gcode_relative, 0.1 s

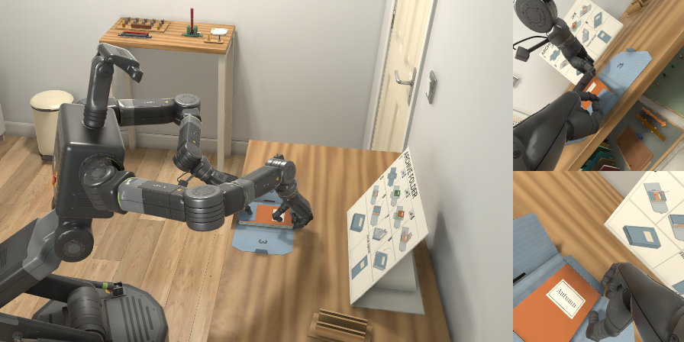R 608 -283 20, -24 16 -96, 94 -20 -27, 34, tips 15 13 110, 15 79 110, 6 44 75, -10 40 66, -22 39 60. L 467 -150 11, 29 -1 -96, -76 60 -24, 0, tips 33 -78 95, 29 -110 122, 5 -40 64, -10 -38 59, -22 -38 55. Base. Camera 10 -1590 1098, 29 80 -53, 95 -32 5

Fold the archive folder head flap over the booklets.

T1 G91 G1 X-1.8 Y1.0 Z0.0 A0.0 B-0.3 C-0.2 S31.3
